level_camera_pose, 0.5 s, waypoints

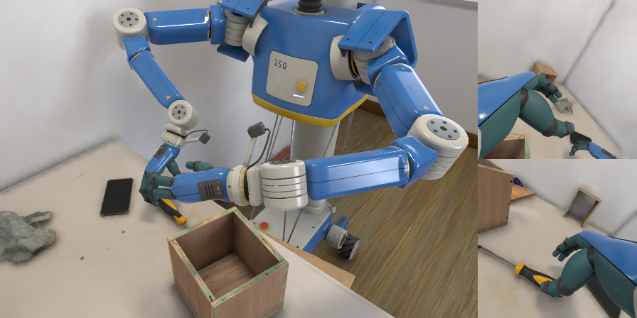R -195 656 723, 11 96 -27, -74 -10 -66, 56, tips 15 11 124, 24 82 126, 7 82 125. L -120 421 529, -53 34 77, 82 0 57, 55, tips 15 -11 124, 24 -82 125, 6 -82 125. Base. Camera 1443, 0 59 81, 100 0 0
R451664431511596473426490434056t500500500i500500500m500500500 L470605382447534577582500557055t500500500i500500500m500500500 B500500500

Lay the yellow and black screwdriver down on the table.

R447647428511596473426490434055m500501500 Li500501500
